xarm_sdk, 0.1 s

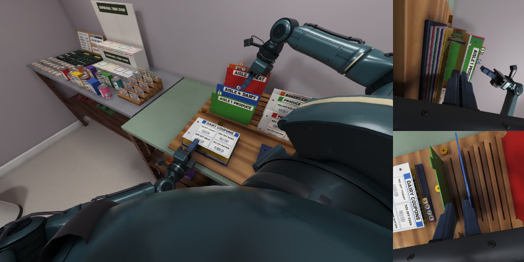R 402 -521 210, 28 15 -95, 41 -91 -2, 16. L 361 -233 67, 42 -91 0, 0 0 100, 2. Base. Head -35 49. Camera 93 -45 515, 54 -38 -75, -58 -81 0
right.set_servo_cartesian([402.0, -521.2, 210.3, -178.6, -18.5, 23.9])
right.set_gripper_position(120)
left.set_servo_cartesian([361.5, -233.5, 66.8, 89.9, -0.1, 25.0])
left.set_gripper_position(12)
base.move(0.0, 0.0, 0.0)
head.move(-35.5, 48.8)

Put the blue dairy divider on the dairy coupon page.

right.set_servo_cartesian([397.6, -541.6, 209.2, -179.4, -19.5, 24.1])
left.set_servo_cartesian([362.7, -233.3, 66.1, 90.0, 0.0, 25.9])
left.set_gripper_position(0)
